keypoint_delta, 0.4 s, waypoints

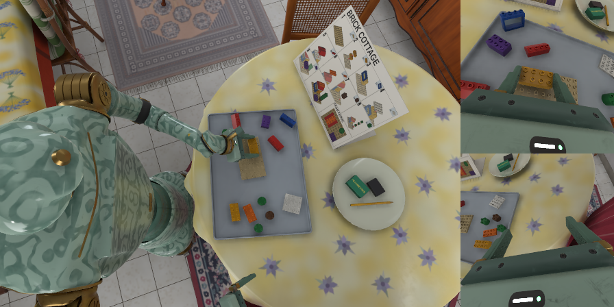R 93 874 -209, 70 64 30, 40 0 -92, 110. L 94 986 283, 78 61 14, 19 -1 -98, 62. Base. Camera 1039, 1 97 25, 100 -1 0

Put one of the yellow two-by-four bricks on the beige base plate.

R500500500 L499503500499500510503499491 B500500500
